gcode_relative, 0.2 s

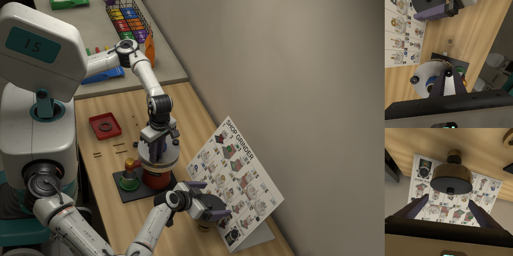R 603 -154 157, 78 33 -53, -39 92 0, 128. L 417 18 208, 0 1 -100, -82 -57 0, 23. Base. Camera 170 -1042 1434, 23 68 -70, 97 -21 12

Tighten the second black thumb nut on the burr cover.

T2 G91 G1 X0.0 Y-0.1 Z0.0 A0.2 B0.1 C-25.3 S0.0
